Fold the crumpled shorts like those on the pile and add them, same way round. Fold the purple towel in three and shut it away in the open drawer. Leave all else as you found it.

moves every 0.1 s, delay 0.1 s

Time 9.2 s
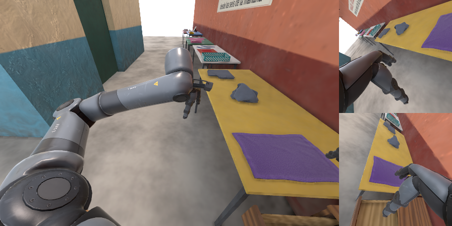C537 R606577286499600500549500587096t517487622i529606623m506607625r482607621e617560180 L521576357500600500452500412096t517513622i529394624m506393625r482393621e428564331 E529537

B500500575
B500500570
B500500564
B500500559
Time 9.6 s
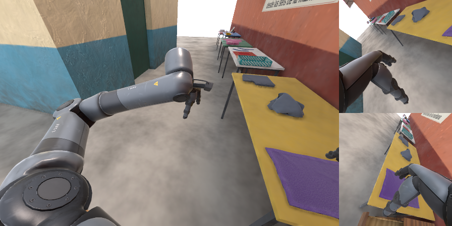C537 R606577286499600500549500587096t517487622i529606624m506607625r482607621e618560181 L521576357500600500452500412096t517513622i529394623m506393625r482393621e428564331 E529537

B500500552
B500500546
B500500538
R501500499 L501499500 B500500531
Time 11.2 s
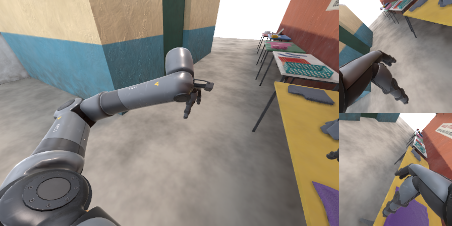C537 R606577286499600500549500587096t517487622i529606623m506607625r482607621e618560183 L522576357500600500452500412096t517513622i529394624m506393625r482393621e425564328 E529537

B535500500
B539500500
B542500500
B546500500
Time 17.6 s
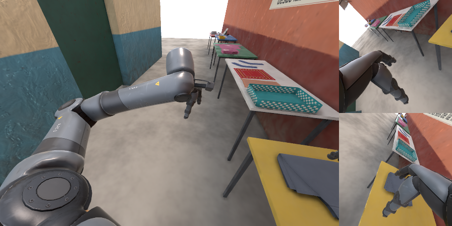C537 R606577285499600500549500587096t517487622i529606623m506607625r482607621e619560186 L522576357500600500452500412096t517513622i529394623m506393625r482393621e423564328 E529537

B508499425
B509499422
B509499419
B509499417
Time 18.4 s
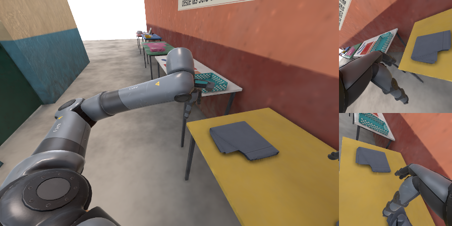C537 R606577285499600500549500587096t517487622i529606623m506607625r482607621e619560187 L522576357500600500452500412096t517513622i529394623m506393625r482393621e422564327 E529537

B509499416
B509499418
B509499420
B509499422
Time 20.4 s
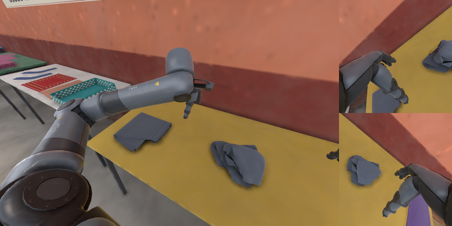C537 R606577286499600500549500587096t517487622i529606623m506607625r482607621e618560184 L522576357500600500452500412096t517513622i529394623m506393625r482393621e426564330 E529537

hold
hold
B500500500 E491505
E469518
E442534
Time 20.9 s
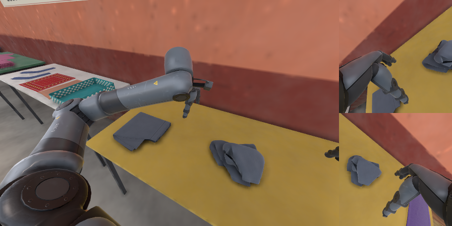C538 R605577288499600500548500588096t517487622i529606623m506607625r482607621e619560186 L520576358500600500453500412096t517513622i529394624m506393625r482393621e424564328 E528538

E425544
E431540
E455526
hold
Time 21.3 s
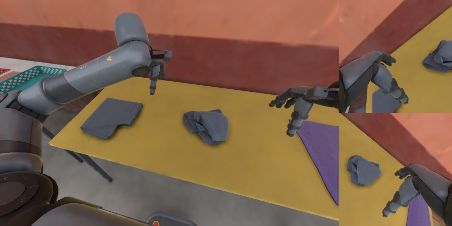C547 R584574317499600500521500598096t517487622i529606623m506607625r482607621e626556223 L482573360500600500480500402096t517513622i529394624m506393625r482393621e399561305 E511547

hold
hold
hold
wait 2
R494501505500499500500
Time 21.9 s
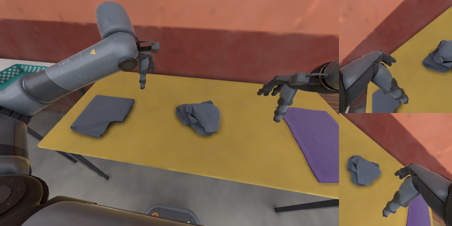C549 R580573321499600500517500599096t517487622i529606623m506607625r482607621e626556230 L476572360500600500485500401096t517513622i529394624m506393625r482393621e395560300 E509549

R488503511500497500500
R482504517500495500500
R478506522500494500500
R474509525500493500500
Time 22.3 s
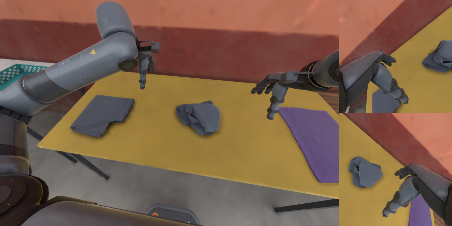C549 R575574325499600499513501599096t517487622i529606623m506607625r482607621e626554236 L476572360500600500485500401096t517513622i529394624m506393625r482393621e395560301 E509549

R471512527501492500500
R469515528501492500500
R470516528501492500500
R471518527501491500500
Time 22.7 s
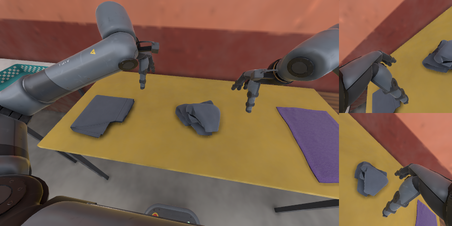C549 R563579337500600499502501600096t517487622i529606623m506607625r482607621e622560252 L476572360500600500485500401096t517513622i529394623m506393625r482393621e395560300 E509549

R471520526501491500500
R472522525500491500500e482518527
R474523524500491500500e482519523
R475524523501491500500
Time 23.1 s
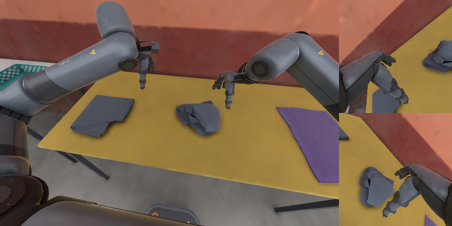C549 R551588348500600499488501599096t517487622i529606623m506607625r482607621e615567266 L476572360500600500485500401096t517513622i529394623m506393625r482393621e395560300 E509549

R476525521501491500500
R477526520501491500500
R479526519501492500500
R480528517501494501500
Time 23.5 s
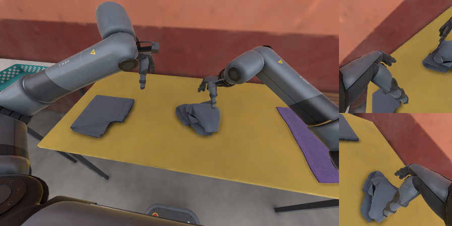C549 R541598358501600499475501597096t517487622i529606623m506607625r482607621e608573274 L476572360500600500485500401096t517513622i529394624m506393625r482393621e395560300 E509549

R482530516501496501500
R486529513
R488525510500498500500
R491521507
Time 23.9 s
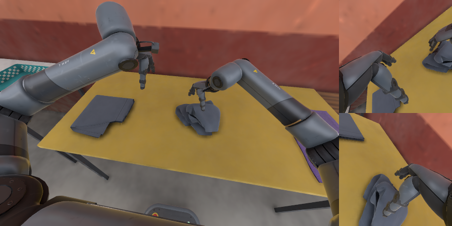C549 R533611365500600500468500595096t517487622i529606623m506607625r482607621e601578279 L476572360500600500485500401096t517513622i529394623m506393625r482393621e395560300 E509549

R493516505501499500500
R497509502
hold
R500499500
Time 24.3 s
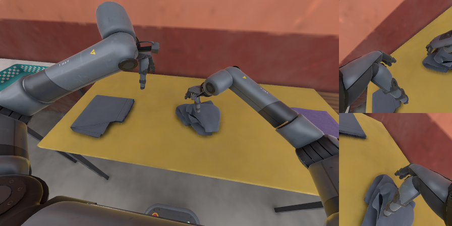C549 R530618368500600500466500594096t517487622i529606623m506607625r482607621e598580280 L476572360500600500485500401096t517513622i529394624m506393625r482393621e395560300 E509549

Re498504500
hold
hold
R500506500
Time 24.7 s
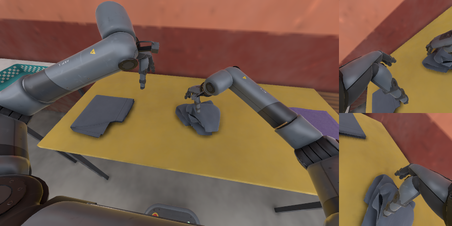C549 R530617368500600500466500594096t517487622i529606623m506607625r482607621e598581280 L476572360500600500485500401096t517513622i529394624m506393625r482393621e395560300 E509549

R499512500
R498518500
R498521500499499500500
R498523500
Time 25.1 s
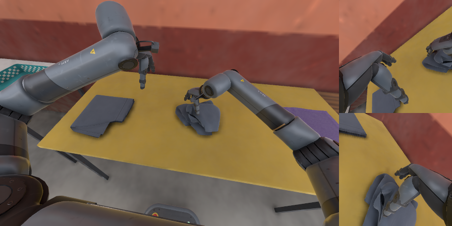C549 R529622368500600501466500594096t517487622i529606623m506607625r482607621e597583280 L476572360500600500485500401096t517513622i529394623m506393625r482393621e395560301 E509549

R498521501
R499518501
R499514500
R499508499
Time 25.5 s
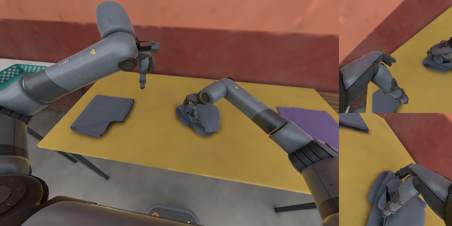C549 R528631368500600499466501594096t517487622i529606623m506607625r482607621e596585279 L476572360500600500485500401096t517513622i529394623m506393625r482393621e395560300 E509549

R500503500
hold
hold
Rt500502501i500498501m500497500r500497500
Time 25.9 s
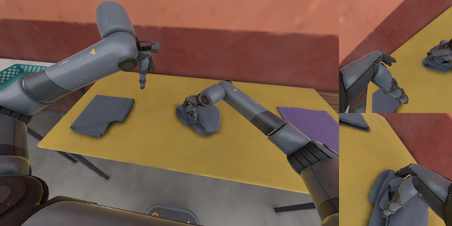C549 R528633368500600500466501594096t517487622i529606624m506607625r482607621e595586279 L476572360500600500485500401096t517513622i529394623m506393625r482393621e395560300 E509549

Rt500504501i500496501m500495500r500495500
Rm500495500r500495500
Rt500504501i499494500m500495500r500495500
Rt500508501i499494500m500495500r500495500
Ri499495500m500495500r500495500
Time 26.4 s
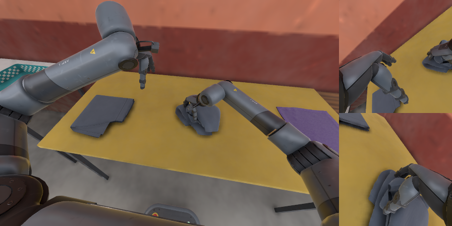C549 R528633368500600500466501594091t517492623i528599625m506600625r483600621e595586279 L476572360500600500485500401096t517513622i529394623m506393625r482393621e395560300 E509549

Ri499494500m500495500r500495500
Rt500503500i499494500m500495500r500495500
Rt500503500i499495500m500495500r500495500
Rt500503500i499495500m500495500r500495500
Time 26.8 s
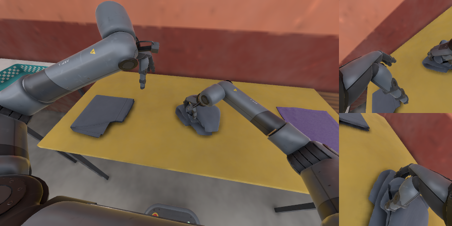C549 R528633368500600500466501594076t517500624i528591625m506594625r483594621e595586279 L476572360500600500485500401096t517513622i529394623m506393625r482393621e395560300 E509549

Rt500503500i499495500m500495500r500495500
Rt500503500i499495500m500495500r500495500
Rt499503500i499495500m500495500r500495500
Rt499503500i499495500m500495500r500495500
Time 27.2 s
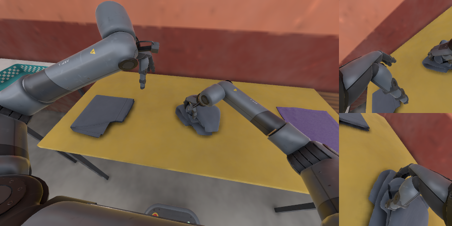C549 R528633368500600500466501594067t517503624i527585625m506588625r484588621e595586279 L476572360500600500485500401096t517513622i529394624m506393625r482393621e395560300 E509549

Rt500503500i500495500m500495500r500495500
Rt500503500i500495500m500495500r500495500
Rt500503500i500495500m500495500r500495500
Rt500503500i500495500m500495500r500495500
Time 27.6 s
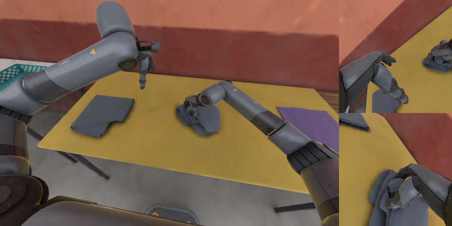C549 R528633368500600500466501594057t517506624i526579625m506582625r484582621e595586279 L476572360500600500485500401096t517513622i529394623m506393625r482393621e395560300 E509549

Rt500504500i500495500m500495500r500495500
Ri500495500m500495500r500495500
Rt500504500i500495500m500495500r500495500
Rt500505500i500495500m500495500r500495500
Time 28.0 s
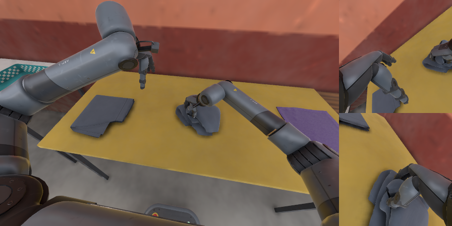C549 R528633368500600500466501594047t517510624i526573625m506575625r485577621e595586279 L476572360500600500485500401096t517513622i529394623m506393625r482393621e395560300 E509549

Ri500495500m500495500r500495500
Rt500505500i500495500m500495500r500495500
Rt500505500i500495500m500495500r500495500
Rt500506500i500495500m500495500r501494500
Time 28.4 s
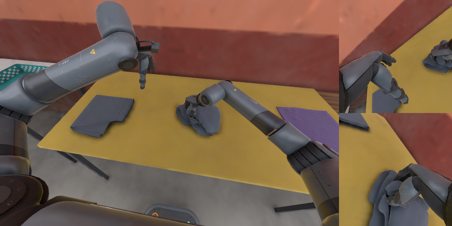C549 R528633368500600500466501594036t517515624i525567625m506569625r485571621e595586279 L476572360500600500485500401096t517513622i529394624m506393625r482393621e395560300 E509549

Rt500506500i500495500m500495500r501494500
Rt500506500i500495500m500495500r501494500
Rt500507500i500495500m500495500r501494499
Rt500507500i500495500m500495500r501494499
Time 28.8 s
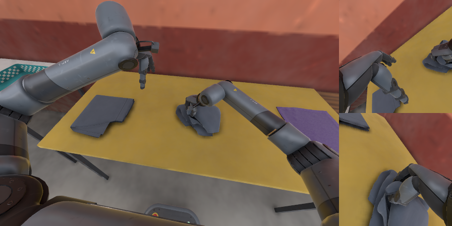C549 R528633368500600500466501594023t517522624i525561625m506563625r486565622e595586279 L476572360500600500485500401096t517513622i529394624m506393625r482393621e395560300 E509549

Rt500507500i499495500m500495500r501494500
Rt500507500i499494500m500495500r500495500
Rt500507500i499494500m500494500r500495500
Rt500508499i499493499m500494499r501494499
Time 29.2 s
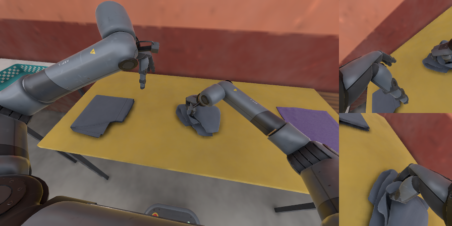C549 R528633368500600500466501594011t517529624i524555625m506557625r486559621e595586279 L476572360500600500485500401096t517513622i529394623m506393625r482393621e395560300 E509549

Rt500508499i499493498m500494499r501494499
Rt500508499m500494499r501494500
Rt501503499m500495500r500495500
Rt501505499i500498500m500499500r501494500
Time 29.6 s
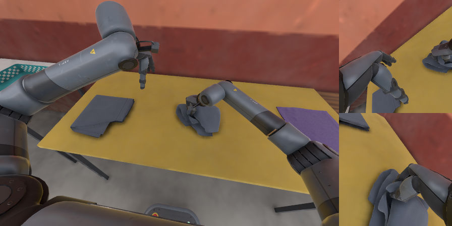C549 R528633368500600500466501594003t516532625i524551625m506552625r487553621e595586279 L476572360500600500485500401096t517513622i529394623m506393625r482393621e395560300 E509549

Rt502517495i499492497m500496497
Rt503528490i499486494m500493496
Rt505535485i498481491m500490494
Rm500490495
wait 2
